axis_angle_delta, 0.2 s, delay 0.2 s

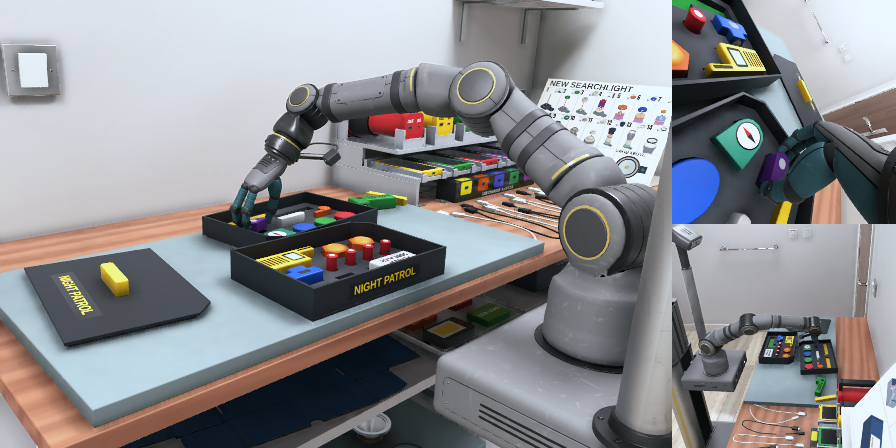R 593 153 60, 19 1 -98, -13 99 -1, 38, tips 13 13 105, 18 63 105, 3 63 106. Base. Camera -226 747 360, 69 -66 -29, -68 -73 4

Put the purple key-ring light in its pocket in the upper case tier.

position: 0.0 -0.1 -1.0; gripper: 2.3; thumb: 0.1 1.5 -0.2; index: 0.0 -0.8 -0.1; middle: 0.0 -0.5 -0.1
base: 0.0 0.0 0.0
